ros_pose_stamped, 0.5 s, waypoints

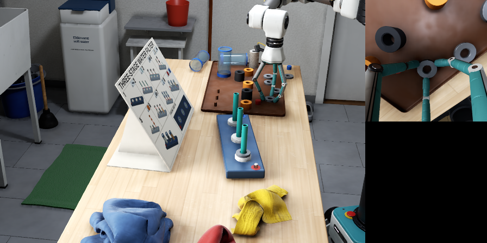R 388 -248 835, 0 0 -100, -100 3 0, 37, tips 0 -22 199, 23 13 199, -22 13 199. Base. Camera 1021 1438 1642, -16 -88 -46, -98 18 0
pose: {position: {x: 0.3877, y: -0.2483, z: 0.8354}, orientation: {x: -0.696, y: 0.718, z: -0.001, w: 0.002}}
gripper: {position: 0.0368}
thumb: {thumb_x: 0.0000, thumb_y: -0.0224, thumb_z: 0.1991}
index: {index_x: 0.0227, index_y: 0.0132, index_z: 0.1991}
middle: {middle_x: -0.0222, middle_y: 0.0130, middle_z: 0.1991}
base: {forward: 0.0000, left: 0.0000, turn_left: 0.000}

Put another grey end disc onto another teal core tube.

pose: {position: {x: 0.4024, y: -0.2239, z: 0.8813}, orientation: {x: -0.696, y: 0.718, z: 0.000, w: 0.003}}
gripper: {position: 0.0218}
thumb: {thumb_x: 0.0000, thumb_y: -0.0168, thumb_z: 0.1977}
index: {index_x: 0.0135, index_y: 0.0082, index_z: 0.1971}
middle: {middle_x: -0.0139, middle_y: 0.0084, middle_z: 0.1974}
base: {forward: 0.0000, left: -0.0001, turn_left: 0.000}
